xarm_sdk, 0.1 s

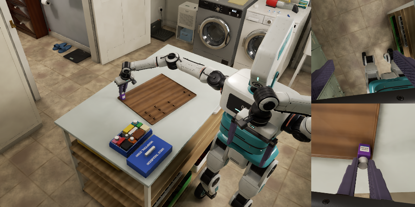R 256 -855 79, -2 -32 -95, 100 -6 0, 21. L 412 156 483, 0 0 -100, 0 -100 0, 128. Base. Camera 1081 378 1259, -51 -55 -66, -74 67 1
right.set_servo_cartesian([256.0, -855.4, 78.8, 179.9, 18.6, 86.5])
right.set_gripper_position(139)
left.set_servo_cartesian([411.9, 155.9, 483.0, 180.0, 0.0, 0.1])
left.set_gripper_position(850)
base.move(0.0, 0.0, 0.0)

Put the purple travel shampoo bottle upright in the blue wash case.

right.set_servo_cartesian([256.6, -854.5, 94.3, 179.8, 18.6, 86.5])
right.set_gripper_position(0)
